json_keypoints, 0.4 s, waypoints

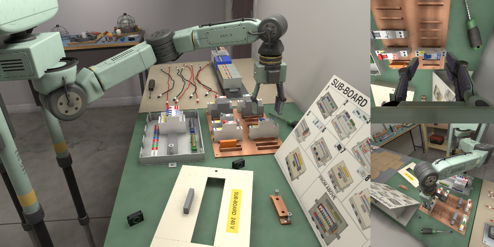R 842 29 119, 0 0 -100, 100 0 0, 62. Base. Camera 587 -812 527, -1 88 -47, 100 -3 -6
{"arm": {"points": [842.4, 29.4, 238.6, 801.0, 29.3, 118.7, 883.2, 29.4, 118.5]}, "base": [0.0, 0.0, 0.000]}

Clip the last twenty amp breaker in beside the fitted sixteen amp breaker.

{"arm": {"points": [841.6, 28.9, 194.7, 800.5, 28.7, 74.8, 882.6, 28.9, 74.7]}}
